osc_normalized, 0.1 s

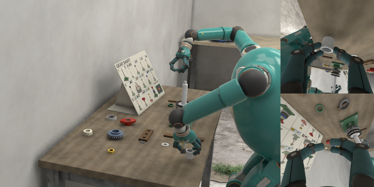R 481 -227 206, 19 57 -80, -88 46 11, 13, tips 0 -16 130, 12 14 130, -12 15 131. L 276 389 50, -13 -58 -81, 99 1 -16, 26, tips 0 23 145, 12 -23 147, -12 -18 145. Camera 60 1807 766, 28 -91 -32, -95 -30 3

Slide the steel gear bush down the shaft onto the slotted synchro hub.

[0.000, 0.000, 0.000, 0.000, 0.000, 0.000, 0.80, 0.000, 0.000, 0.000, 0.000, 0.000, 0.000, 0.000, 0.000, 0.000, 0.025, -0.086, 0.096, 0.000, 0.000, 0.000, 0.83, 0.000, 0.000, 0.000, 0.000, 0.000, 0.000, 0.000, 0.000, 0.000]
